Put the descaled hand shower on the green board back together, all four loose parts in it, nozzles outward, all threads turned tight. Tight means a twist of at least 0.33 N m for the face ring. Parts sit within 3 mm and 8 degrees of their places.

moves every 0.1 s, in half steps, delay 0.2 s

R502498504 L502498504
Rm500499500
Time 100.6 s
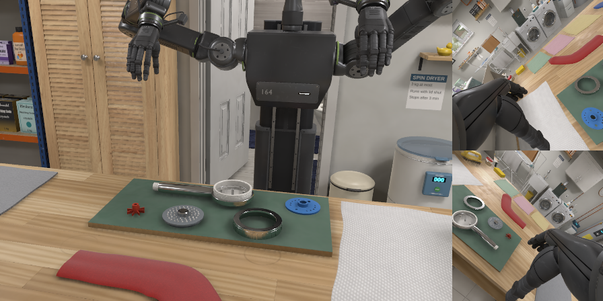C519 R452541514501600500484500401081t513490603i518589604m503590605r489590602l476588586e426514605 L569528462500600500516500599081t513510603i518411604m503410605r489410602l476412586e636489527

Ri498500500m500484499r500491501l500498501
Ri496500500m500463488r500464495l502480506 L503500501
Ri496500500m501453468r502446473l505455497 L503500501
Ri497500500m502464463r502456456l506448473
Rm502483472l504466460
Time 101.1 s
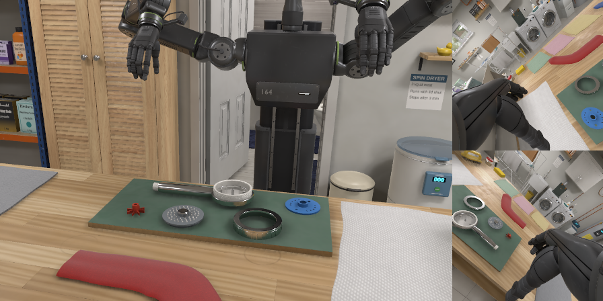C519 R452541515501600500484500401069t513490603i514589604m504553593r489554597l478567591e426514605 L569528462500600500516500599081t513510603i518411604m503410605r489410602l476412586e636489527

hold
Rm500498494l500500487
Rm500500496r500500498l501500498
R498500501r500500498l500500498
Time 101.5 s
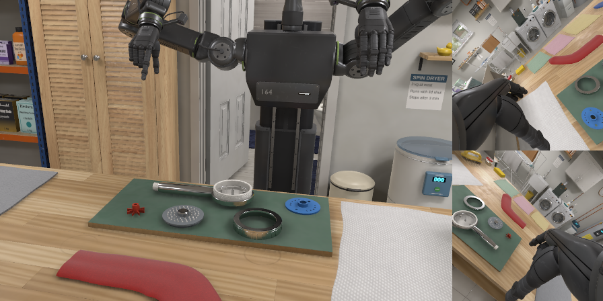C519 R452541515501600500484500401061t513489603i513589604m505536565r491533559l482532552e426514605 L569528462500600500516500599081t513510603i518411604m503410605r489410602l476412586e636489527

R487506498499504498500
R469516494496508493500r500500498l500500499e491532500
R450530486494514489500l500500499
R437550475492518486500e481582490
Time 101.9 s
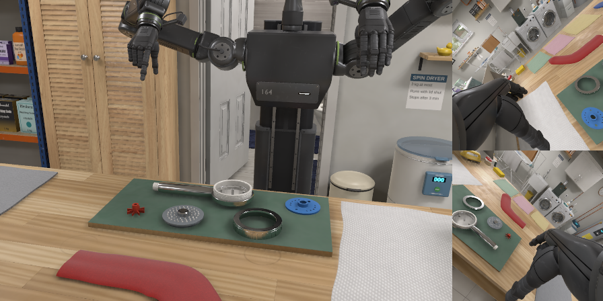C519 R450542514502600499482500402061t513489603i513589604m505537562r491533557l482532551e425516605 L569528462500600500516500599081t513510603i518411604m503410605r489410602l476412586e636489527

R434570461494518485500r500500499e480602470
R449590443497514486500e484618452
R473604424501508488500e489630420
R503606408502502495500r500501499e499612401
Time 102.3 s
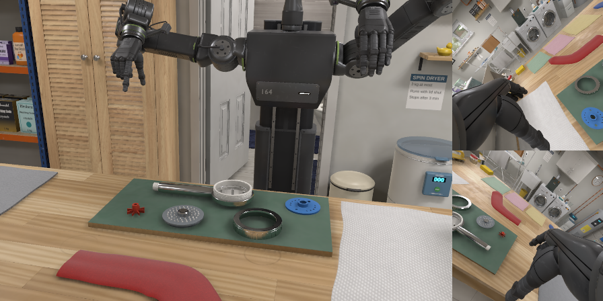C519 R440551508510599495473498404061t513489603i513589604m505537562r491533556l482532550e422530602 L569528462500600500516500599081t513510603i518411604m503410605r489410602l476412586e636489527

R534598394505494504500e510590382
R558580388505488513500e518560372
R571560394503486519500e524532374
R568540410502486521500e526516391
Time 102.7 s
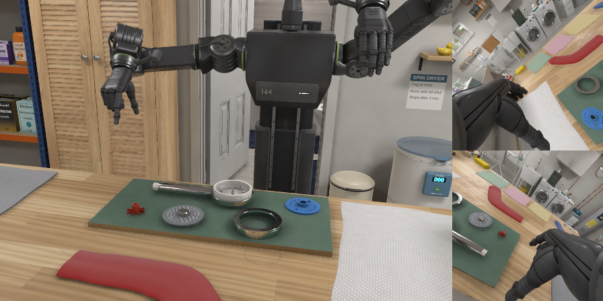C519 R442568493512599498474501403061t513489603i513589604m505537562r491534555l482532550e423547586 L568528462500600500516500599081t513510603i518411604m503410605r489410602l476412586e636489527

R556524431500488521500e523504415
R540512456500492516500e517500443
hold
hold
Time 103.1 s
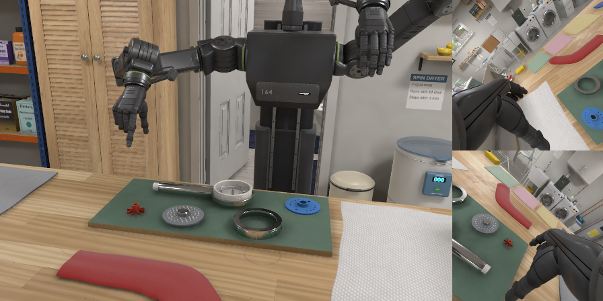C519 R450573480502600500481501402061t513489603i513589604m505537562r491534555l482532550e426548571 L569528462500600500516500599081t513510603i518411604m503410605r489410602l476412586e636489528

hold
hold
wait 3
R504496503
hold
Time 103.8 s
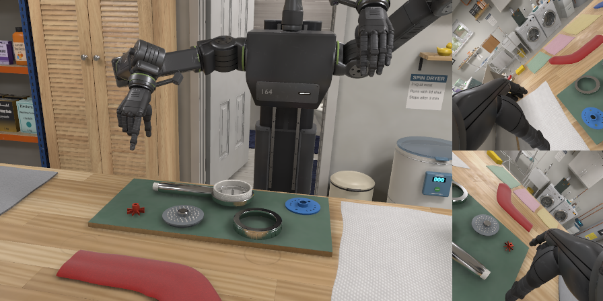C519 R452574479500600500481500402061t513489603i513589604m505537562r491534555l482532550e427548569 L569528462500600500516500599081t513510603i518411604m503410605r489410602l476412586e636489527

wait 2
R503500501
R501508493t500506501i500495501e502498492
R501520481t500509500i500490498e504496486
R501538463500498500500t500511496i500488494
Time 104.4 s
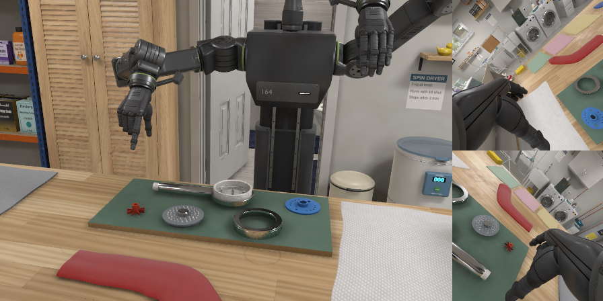C519 R452574478500600500481500402059t513491604i513588604m505537562r491534555l482532550e427548569 L569528462500600500516500599081t513510603i518411604m503410605r489410602l476412586e636489527

R500554445t500513489i500487487
R501572429t500512487i500489489
R502582419t500511490i500490493
R502584419t501511495i501490498
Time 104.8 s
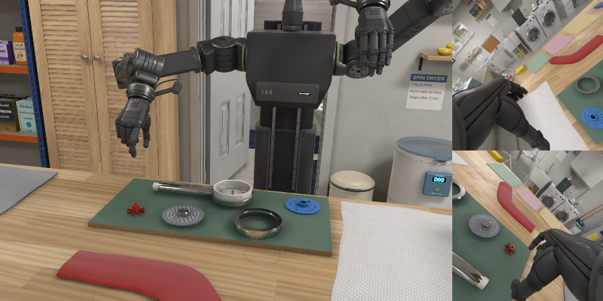C519 R452581471500600501482501402034t513507595i513570594m505537562r491534555l482532550e429550564 L569528462500600500516500599081t513510603i518411604m503410605r489410602l476412586e636489527

R502578427t501510498i501495499
R501564443t501504500i501495500
R503550458t500501500i500496500
R501530477i500497500
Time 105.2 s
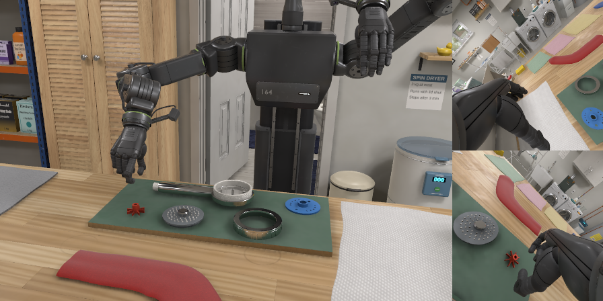C519 R452594458501600501482501402019t514518590i514561591m505537562r491534555l482532550e435555554 L569528462500600500516500599081t513510603i518411604m503410605r489410602l476412586e636489528

R501514488t500501500
Rt500500499i500499500
Rt500503499i501496499m500500499
Rt500502500i500499500m499500500
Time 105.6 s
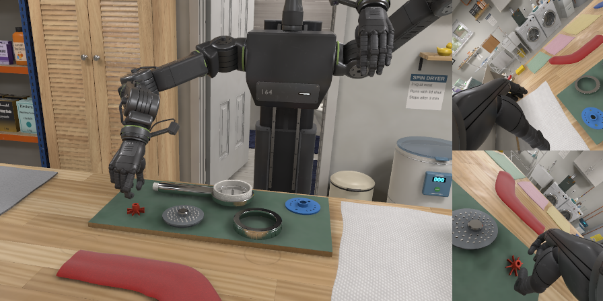C519 R452598455500600500482500402017t514518591i514558591m505537562r491534555l482532550e438557552 L569528462500600500516500599081t513510603i518411604m503410605r489410602l476412586e636489528

Rt500503500i500498499m500500499
R503500501t500501501i499502501m500500501
R503508501
R503518501
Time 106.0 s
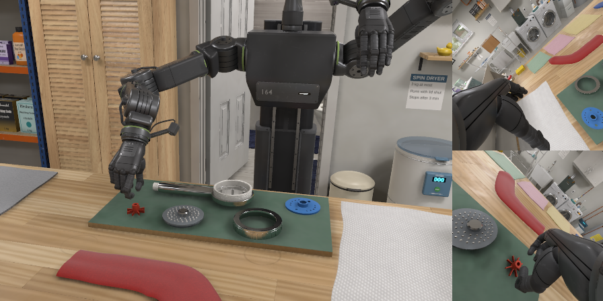C519 R452598455500600500482500402013t514521590i514556591m505537562r491534555l482532550e438557552 L569528462500600500516500599081t513510603i518411604m503410605r489410602l476412586e636489528

R503526501i500501500
R501528502
R501528502
R501524502t501503500i501497500
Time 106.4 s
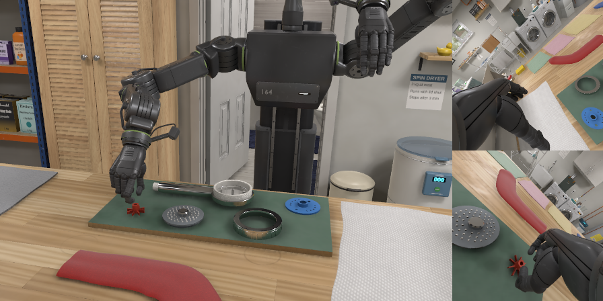C519 R452602455500600500482500402014t514521591i514558592m505537563r491534555l482532550e438559552 L569528462500600500516500599081t513510603i518411604m503410605r489410602l476412586e636489528

R501518502t501505500i501495500
R501512502
Ri500495500
Ri500495500
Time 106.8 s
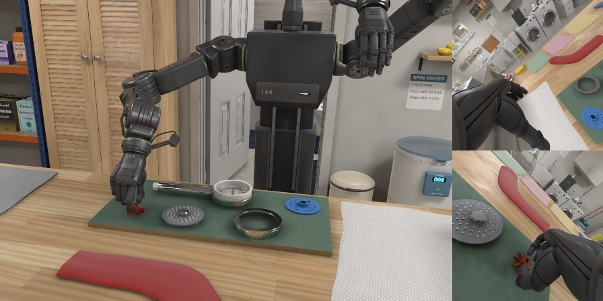C519 R452605455500600500482500402009t515525591i515554592m505537563r491534555l482532550e439560552 L569528462500600500516500599081t513510603i518411604m503410605r489410602l476412586e636489528

Rt500501500i500495500
Rt500502500i501495500
Rt500503500
Rt500501498i500498498m500500499
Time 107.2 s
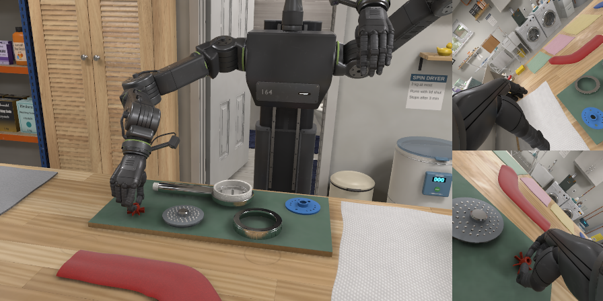C519 R452606455500600500482500402005t515526591i515550592m505537563r491534555l482532550e439560552 L569528462500600500516500599081t513510603i518411604m503410605r489410602l476412586e636489528

Rt500503497i500496497m500500497r500500498l501501498
Rt501505496i501494496
Ri501495497m500500497r500500497
Rt501505499i501495498m500500497l501500498
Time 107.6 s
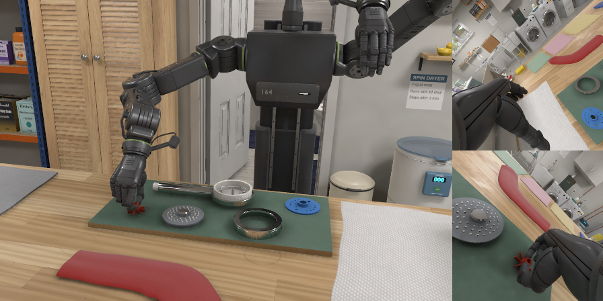C519 R452606455500600500482500402004t515526590i515549591m505537560r491534554l482533548e439560552 L569528462500600500516500599081t513510603i518411604m503410605r489410602l476412586e636489528

Rt500504499i501496499r500500498l500500498
Rm500500497r500500498
R501496502r500500498l500500498
R501482502m500500498r500500498
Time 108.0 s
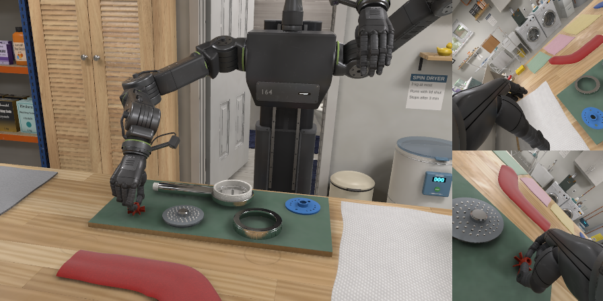C519 R452606455500600500482500402004t515526590i516548592m505537557r492534551l482533546e439560552 L569528462500600500516500599081t513510603i518411604m503410605r489410602l476412586e636489528

R505464504
R524444510
R546436519
R581450529
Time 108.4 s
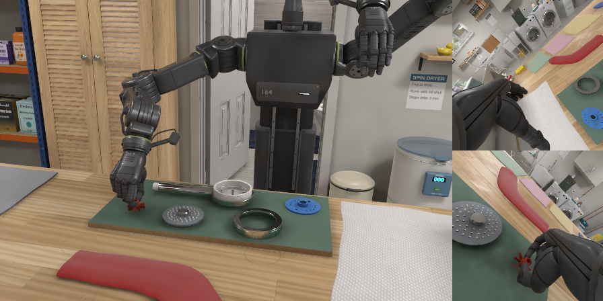C519 R453601455500600500482500402004t515526590i516548592m505537555r492534550l482533545e438559552 L569528462500600500516500599081t513510603i518411604m503410605r489410602l476412586e636489528

R611472538t501505498i501495497m500501499r500501499l500501499
R630490544i501494497
R639500548t501506497i501493496m500501498r500501498l500501499e518506479
R642502549t501507497l500501499e520488469
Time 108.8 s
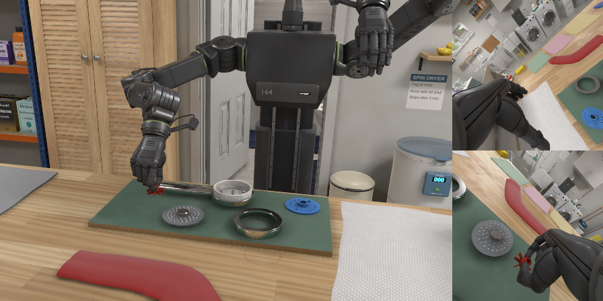C519 R468596460500600500482500402004t515526590i516548592m505537555r492534549l482534544e439559551 L569528462500600500516500599081t513510603i518411604m503410605r489410602l476412586e636489528

R643504548t501508497i501492496r500501499e523470458
R636504548t501509496i501492495r500501499e527458452
R625504544i501491495e530452450
R601504537e528452455
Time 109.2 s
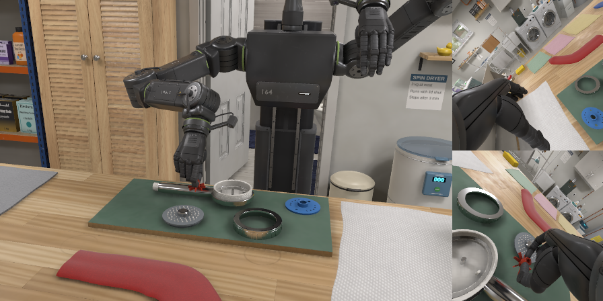C519 R490596467500600500482500402004t515526590i516548592m505538553r492535548l482535543e442556546 L569528462500600500516500599081t513510603i518411604m503410605r489410602l476412586e636489528

R574502529e526460464
R544500519500500500500e517476477
R522500511e510488488
Rt501507498i500493497m500500499l500500499e507492492
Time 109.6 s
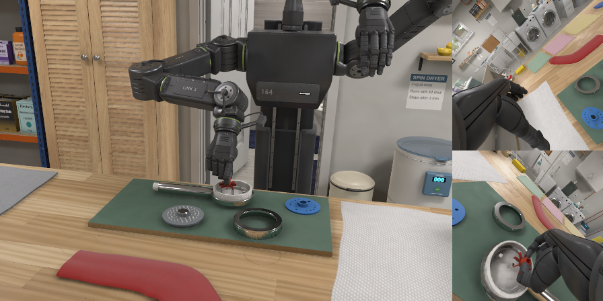C519 R504597472500600500482500402004t515526590i516548592m505538553r492536547l482535543e446549540 L569528462500600500516500599081t513510603i518411604m503410605r489410602l476412586e636489528

Rt501505499i500495498
Rm500500501l501500500
Rr500500501l501500501
R501498502
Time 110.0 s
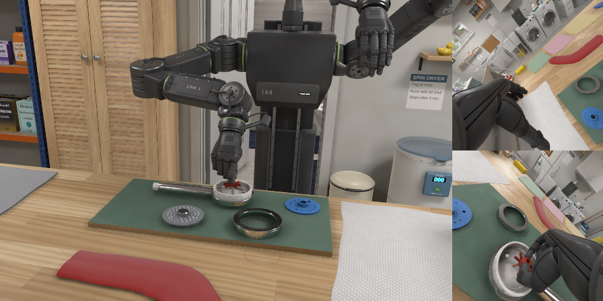C519 R505597472500600500482500402004t515526591i515548592m505538553r492536547l482535543e446548539 L569528462500600500516500599081t513510603i518411604m503410605r489410602l476412586e636489528

R503502501496500502500
R503506501495500503500e504496495
R504510503495500503500e504494495
R503512501e503494496
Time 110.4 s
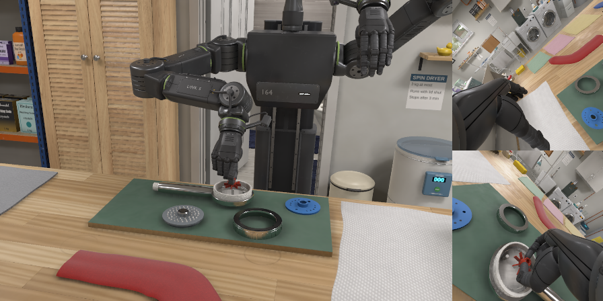C519 R505597472499600499482499402004t515526591i515548592m505538554r492536548l482535543e446548539 L569528462500600500516500599081t513510603i518411604m503410605r489410602l476412586e636489528

R501512502e504494495
R501514502498500501500e504496495
R499514503e503494496
R499514503e504494495
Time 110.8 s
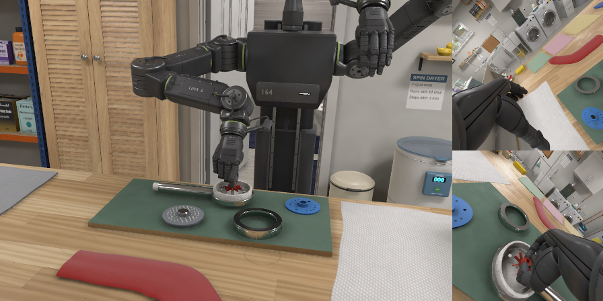C519 R505600472498600497482497402004t515526591i515548592m505538554r492536548l482535543e447547538 L569528462500600500516500599081t513510603i518411604m503410605r489410602l476412586e636489528

R501514502e504494495
R501514502e504496495
R499514503t500505498i501495497e504496495
Rt498502499i500498499
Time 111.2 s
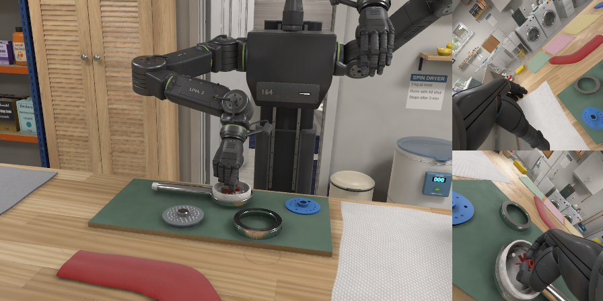C519 R506602472498600497482496402000t516530590i516544591m505538554r492536548l482535543e447546538 L569528462500600500516500599081t513510603i518411604m503410605r489410602l476412586e636489528

hold
Rt499501499i500499500m500499501
Rt499502500i500498500
Rt500502500l500499501
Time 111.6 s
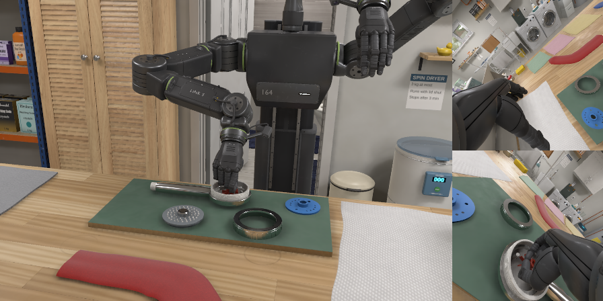C519 R505603472498600497482497402000t515531589i516543590m505538554r492536548l482535543e447545538 L569528462500600500516500599081t513510603i518411604m503410605r489410602l476412586e636489528

hold
Rt500502500i500498500
hold
R498500501
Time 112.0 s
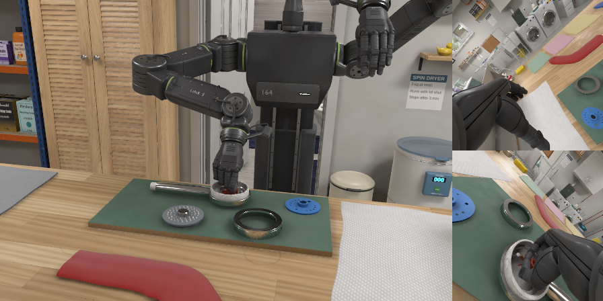C519 R505603472498600497482497402000t515532589i516542590m505537555r492536548l482534544e447545538 L569528462500600500516500599081t513510603i518411604m503410605r489410602l476412586e636489528

R496500502t500503499i501497499
hold
Rt500504499
hold
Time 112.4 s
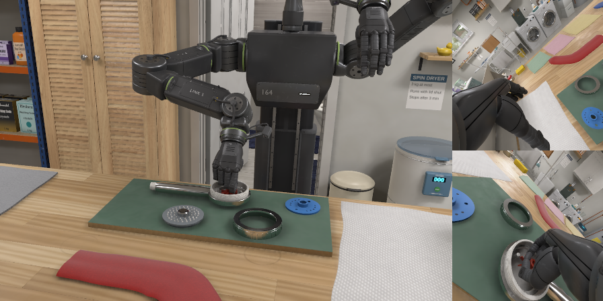C519 R505603472498600497482497402000t515532590i517541591m505537555r492536548l482534544e447545538 L569528462500600500516500599081t513510603i518411604m503410605r489410602l476412586e636489528

Ri500497498
hold
hold
Rt500502499i500498499m500500501r500499501
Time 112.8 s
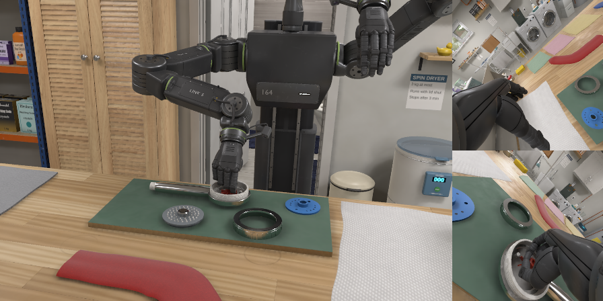C519 R505603472498600497482497402000t515533590i517541591m505537555r492536548l482534544e447546538 L569528462500600500516500599081t513510603i518411604m503410605r489410602l476412586e636489528

R499498503t499497500i499505500m500500504r500498503l500499503
Rt499492501i498512500m500500505r500498504
R499496503t499491500i498513500m500500505r500499505
R501488502t499492501m500500502
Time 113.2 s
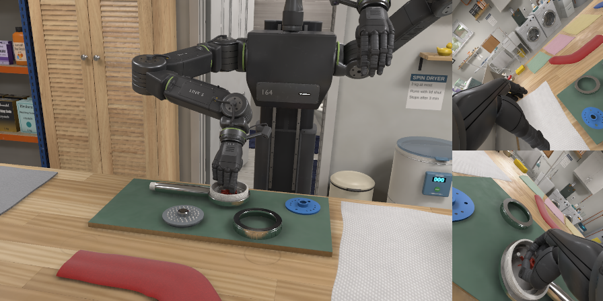C519 R505603472498600497482497402000t515530590i516546591m505537558r492534551l482533546e447545538 L569528462500600500516500599081t513510603i518411604m503410605r489410602l476412586e636489528

R501474502t500498500i500502501m500500502r500501503l500500501e501482497
R511458499500494500500t500496500i499504500m500500502r500500502l500500501e505470493
R526448498500484500500t500492501i499508500l500500501e507466492
R545456494502474499500t499492501l501500502e517472484 Le498500496
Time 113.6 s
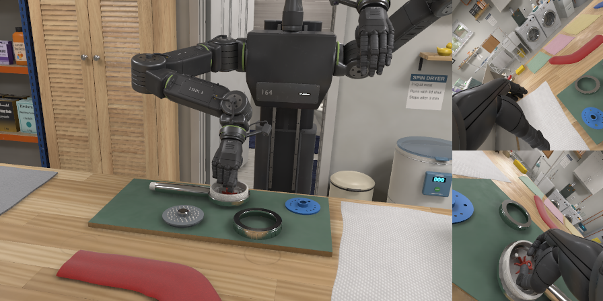C519 R505600472498600497483497402010t514524591i515555592m505537561r492534555l482533548e447543538 L569528462500600500516500599081t513510603i518411604m503410605r489410602l476412586e636489528

R561472490502464499500t499495500
R573488488502458499500
R578494485502454499500t500500499
R579498487502454499500
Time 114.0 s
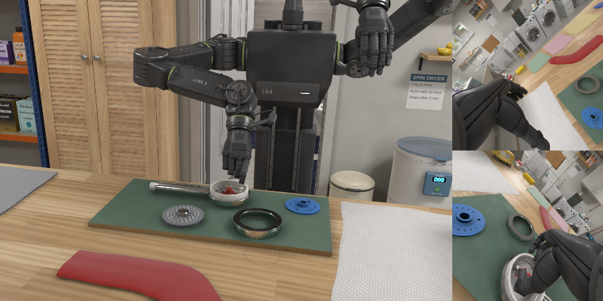C519 R514595470499600498500498400021t513516591i514562591m505537562r492533556l482533550e450540535 L569528462500600500516500599081t513510603i518411604m503410605r489410602l476412586e636489527

R579500487502454499500
R582502488501454497500
R582502488501454497500e548498470
R584506487501456497500
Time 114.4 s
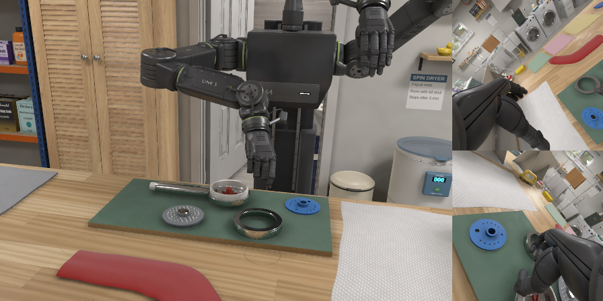C519 R527595468499600499525499403021t513516591i514562591m505537562r492533556l483533550e456540530 L569528462500600500516500599081t513510603i518411604m503410605r489410602l476412586e636489527

R586512486502460499500
R578518488502468499500
R563524491
R542520494499490498500
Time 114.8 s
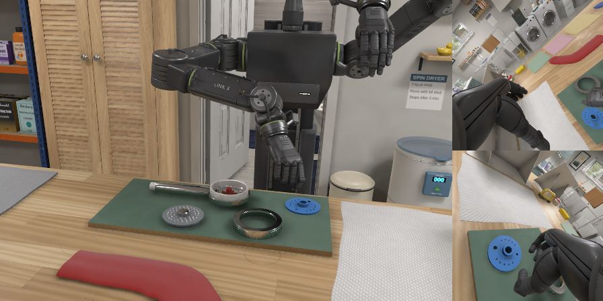C519 R540597465500600500546500411021t514516591i514562591m505537562r492533556l483533550e465541525 L569528462500600500516500599081t513510603i518411604m503410605r489410602l476412586e636489528

R523512497
hold
hold
hold
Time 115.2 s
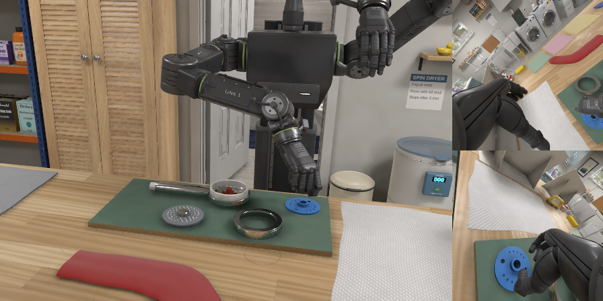C519 R545599464500600500550500413021t514516591i514562591m505537562r492533556l483533550e469543523 L569528462500600500516500599081t513510603i518411604m503410605r489410602l476412586e636489528

R500502504
R500514504
R502528504
R502538504501500502500
R499538503t500503500i500497500
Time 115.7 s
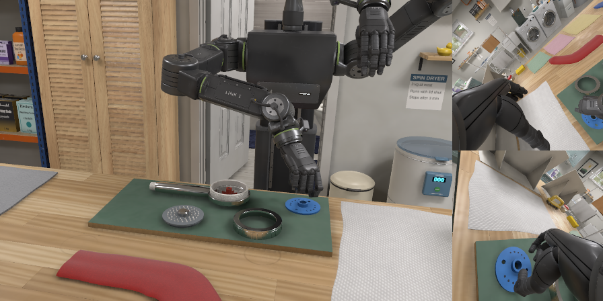C519 R546601464500600500550500413021t514516591i514562591m505537562r492533556l483533550e470544523 L569528462500600500516500599081t513510603i518411604m503410605r489410602l476412586e636489528

R499530503t501505500i501495500
R499518503500500500500
R499508503i501495500
Rt500502500i500495500
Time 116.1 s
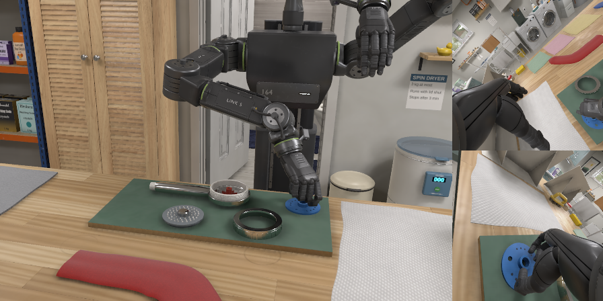C519 R546606464500600500550501413016t514519591i514559591m505537562r492533556l483533550e471547523 L569528462500600500516500599081t513510603i518411604m503410605r489410602l476412586e636489528

Ri500495500
Ri500499500
Rt500501499i501498499r500500499
Rt500505498i501495497m500500497r500500498l500500498
